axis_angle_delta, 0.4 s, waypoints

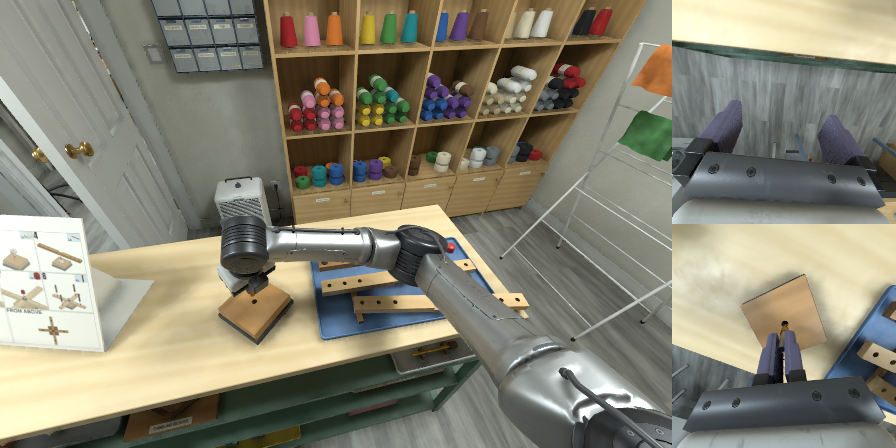R 588 -185 988, 32 -2 -95, -5 -100 1, 7. L 596 271 1106, 21 -19 -96, -64 -77 1, 94. Base. Camera 217 -61 1470, 50 -54 -67, -73 -68 0

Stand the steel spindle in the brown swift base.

right position: 0.2 0.2 -1.6; rotation: 0.79 -0.48 -0.38 0.2; gripper: 0.0
left position: 0.0 -0.1 0.0; rotation: 0.06 -0.25 -0.97 0.3
base: 0.0 0.0 0.0
